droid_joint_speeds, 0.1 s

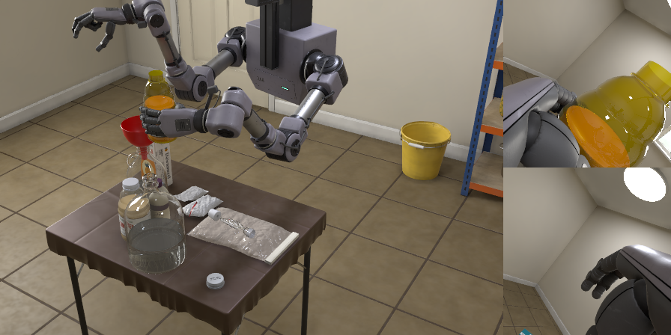R joints 75 -18 83 -46 -87 12, 658 -242 538, 55 -31 -77, 67 -38 63, 63, tips 15 8 125, 24 86 125, 5 86 125, -11 40 66, -27 38 59. L joints 63 13 78 77 -79 49, 684 138 438, -15 -98 -12, -99 16 -3, 81, tips 14 7 124, 24 -91 127, 5 -87 128, -15 -89 122, -37 -91 108. Torso joints 363. Base. Camera 1574 1438 1146, -60 -63 -50, -72 70 -1

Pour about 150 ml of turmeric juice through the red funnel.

[-0.01, 0.00, 0.01, 0.00, 0.00, 0.00, 0.34, 0.000, 0.000, 0.000, 0.000, 0.000, 0.000, 0.000, 0.000, 0.000, 0.000, 0.000, 0.000, 0.000, 0.000, 0.000, -0.01, 0.00, 0.01, 0.00, 0.00, 0.01, 0.32, 0.000, 0.000, 0.000, 0.000, 0.000, 0.000, 0.000, 0.000, 0.000, 0.000, 0.000, 0.000, 0.000, 0.000, 0.000, 0.000, 0.002, 0.005, 0.00]
